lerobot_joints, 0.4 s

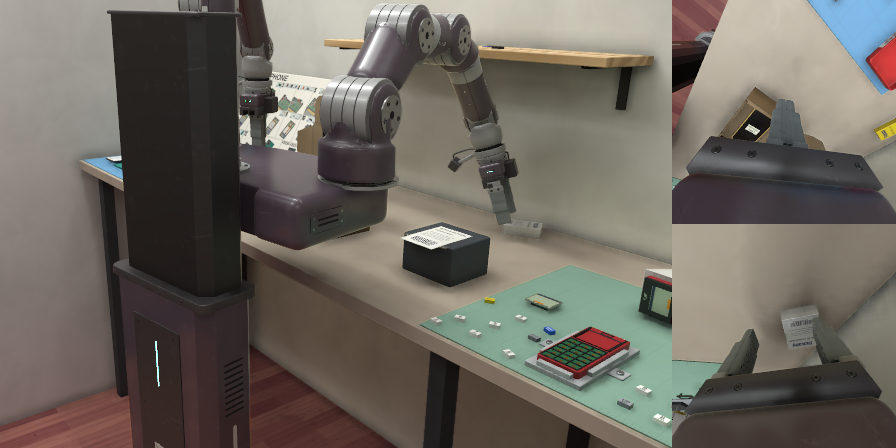R joints -7 44 37 53 -28 45 97, 577 -200 900, 12 -32 -94, 94 34 1, 77. L joints 29 9 20 119 1 31 -100, 328 337 1011, 1 -1 -100, 94 35 0, 0. Torso joints 745. Base. Camera -730 -822 1306, 72 62 -30, 66 -75 2
{"right_j1.pos": -6.9, "right_j2.pos": 44.0, "right_j3.pos": 36.9, "right_j4.pos": 52.9, "right_j5.pos": -27.9, "right_j6.pos": 44.5, "right_j7.pos": 97.0, "right_grip.pos": 81, "left_j1.pos": 29.3, "left_j2.pos": 8.9, "left_j3.pos": 20.3, "left_j4.pos": 119.2, "left_j5.pos": 1.0, "left_j6.pos": 31.5, "left_j7.pos": -99.9, "left_grip.pos": 0, "t1.pos": 745.3, "forward.pos": 0.0, "left.pos": 0.0, "turn_left.pos": 0.0}

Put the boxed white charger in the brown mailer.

{"right_j1.pos": -5.7, "right_j2.pos": 49.5, "right_j3.pos": 33.0, "right_j4.pos": 48.2, "right_j5.pos": -26.6, "right_j6.pos": 46.8, "right_j7.pos": 93.9, "right_grip.pos": 78, "left_j1.pos": 29.2, "left_j2.pos": 9.0, "left_j3.pos": 20.2, "left_j4.pos": 119.1, "left_j5.pos": 0.9, "left_j6.pos": 31.5, "left_j7.pos": -99.8, "left_grip.pos": 5, "t1.pos": 745.2, "forward.pos": -0.1, "left.pos": 0.1, "turn_left.pos": 0.0}
